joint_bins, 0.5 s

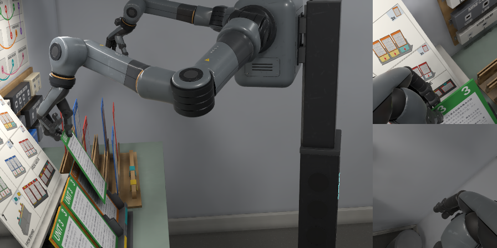R joints 58 61 -34 61 -128 71 -149, 723 -394 357, 0 0 -100, 91 -42 0, 96, tips 17 -13 122, 29 106 123, 6 107 125, -18 107 121. L joints 13 68 -7 110 62 -89 47, 520 405 288, -31 -18 -93, -88 -33 36, 0, tips 17 -41 123, 24 -55 124, 6 -54 124, -14 -42 56. Torso joints 768. Base. Camera -176 1572 689, 29 -92 -28, -96 -29 -4

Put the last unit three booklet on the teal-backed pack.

128 128 128 129 128 128 128 255 128 128 128 128 128 128 128 128 128 128 128 128 104 126 136 143 116 146 130 0 128 128 128 128 128 128 128 128 128 128 128 128 128 128 128 128
